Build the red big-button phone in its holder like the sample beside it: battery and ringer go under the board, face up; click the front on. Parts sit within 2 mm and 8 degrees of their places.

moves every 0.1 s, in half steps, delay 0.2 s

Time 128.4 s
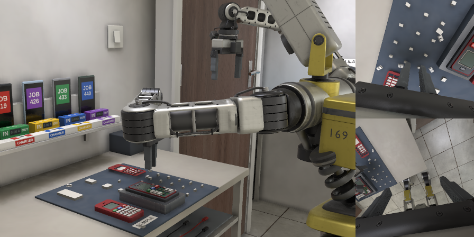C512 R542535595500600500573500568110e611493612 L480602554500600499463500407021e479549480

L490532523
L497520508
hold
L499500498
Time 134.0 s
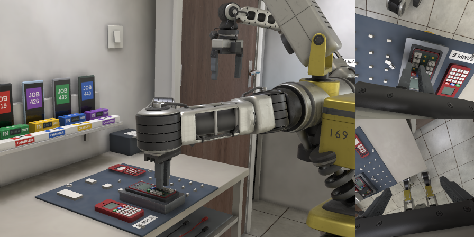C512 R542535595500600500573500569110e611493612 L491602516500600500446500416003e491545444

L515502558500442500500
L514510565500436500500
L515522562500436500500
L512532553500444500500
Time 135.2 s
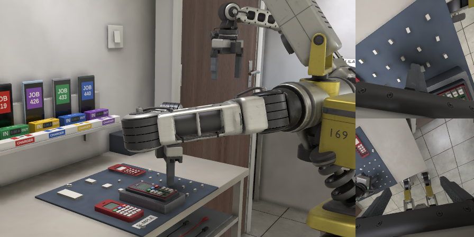C512 R542535595500600500573500569110e611493612 L497610539500600500522500402000e481552468

L500512500
L500512500
L500512500
L500510500
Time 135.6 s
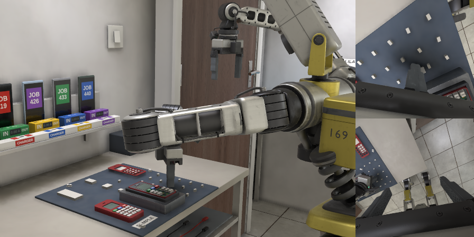C512 R542535595500600500573500568110e611493612 L497611539500600500521500402000e481552468

hold
hold
L501500497
L503500492
L502500490
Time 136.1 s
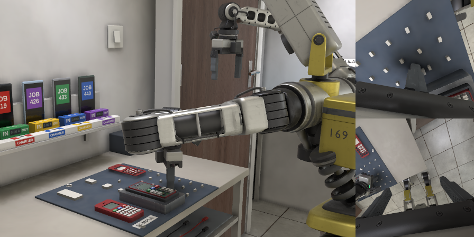C512 R542535595500600500573500568110e611493612 L497613539500600500521500402000e482553468

L503500492
L503500492
L503500492
L501500493
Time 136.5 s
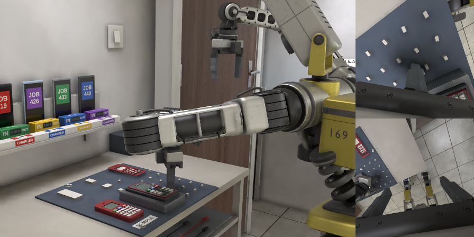C512 R542535595500600500573500568110e611493612 L497613537500600500521500402000e482553466

L501498497
L500494500
L499490503
L499488503
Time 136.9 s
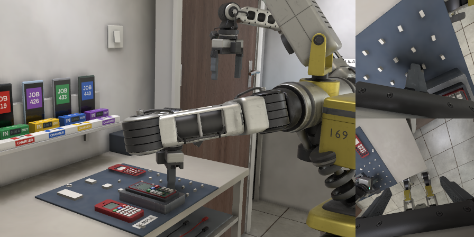C512 R542535595500600500573500568110e611493612 L497613536500600500521500402000e482552465

L501486502
L500490500
hold
hold
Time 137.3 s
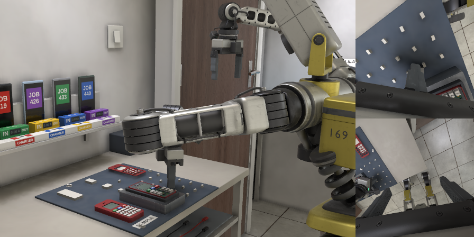C512 R542535595500600500573500568110e611493612 L497611536500600500521500402000e482552465

hold
R500498500 L500502500
R500492500e500490500 Le499490503
R500482500e500480500 Le499482503
R500474500e500474500 Le500478504
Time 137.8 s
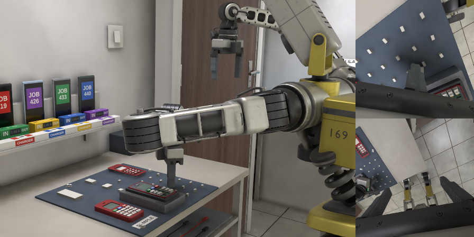C512 R542535595500600500573500568110e611493612 L497610536500600500521500402000e482552465

R500470500e500468500 Le500480504
R500466500e500464500 Le502478504
R500464500e500462500 Le500476504
R500466500e500466500 Le500476504
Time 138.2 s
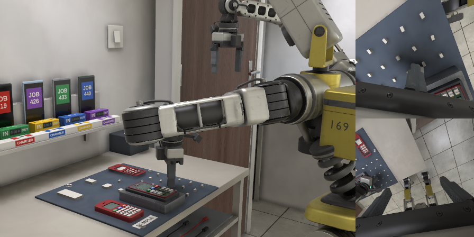C512 R542529595500600500573500568110e611487611 L497610536500600500521500402000e482547466

R500468500e500470500 Le500478504
R500474500e501474502 Le502484504
R500484500e501482502 L500498500
R500494500
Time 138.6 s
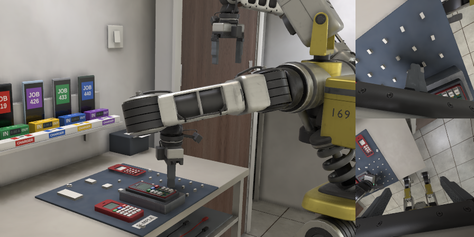C512 R542522595500600500573500569110e611480611 L497610536500600500521500402000e482542467

hold
hold
hold
L502492499503494505500
L504488498506486511500
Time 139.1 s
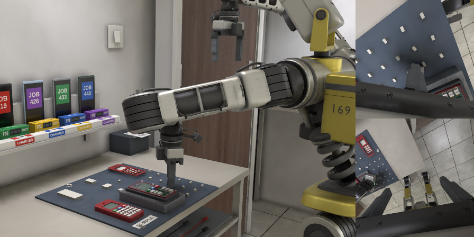C512 R542520595500600500573500568110e611478612 L497610536500600500521500402000e482541467

L504488500511476517500
L506492499517470520500
L508496498524462524500
L508498498527458526500
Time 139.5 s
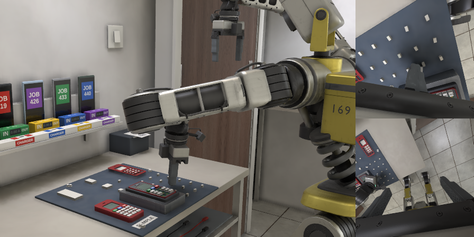C512 R542520595500600500573500568110e611478612 L498608536491599506533509406000e483541465

L507500501528462524500
L507500501525468518500
L504504498518476513500
L502506499514486509500
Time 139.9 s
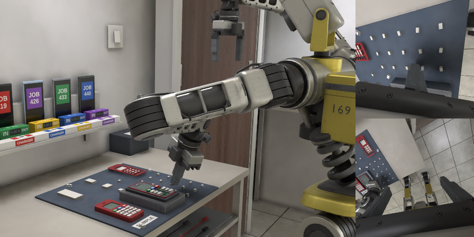C512 R542520595500600500573500569110e611478612 L500608536470593520554534423000e484543462

L501504502506494503500
L500502500
hold
L500500500500500500500
